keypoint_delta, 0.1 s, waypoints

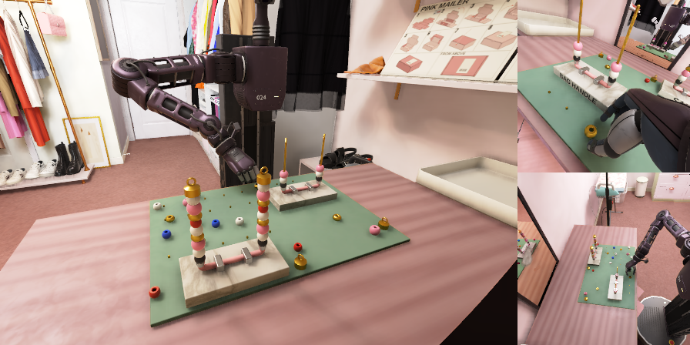R -12 330 686, 33 91 26, 63 0 -78, 20, tips 13 16 105, 13 62 106, 6 37 62, -8 34 55, -18 33 50. Base. Camera 370, 0 41 91, 100 -1 0

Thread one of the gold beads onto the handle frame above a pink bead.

R507510503503500496497500503t500499500i500501500m500500500r500500500l500501498 B500500500
